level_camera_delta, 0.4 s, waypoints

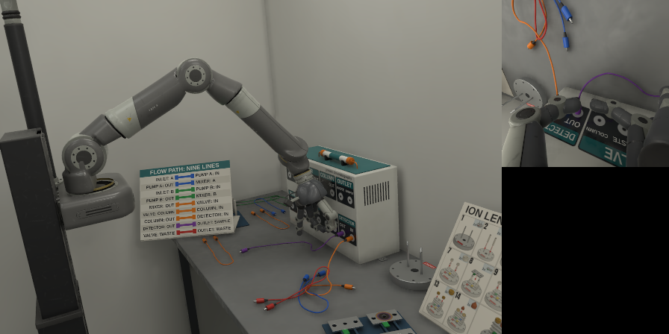R 181 593 1399, 29 93 -22, -41 33 85, 13, tips 0 -19 158, 30 124 157, 0 17 160, -30 124 157. Base. Camera 689, -3 25 97, 99 11 0

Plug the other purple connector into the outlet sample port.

R423488522509569502499t500500500i500501499m500499500r500499501 B500500500
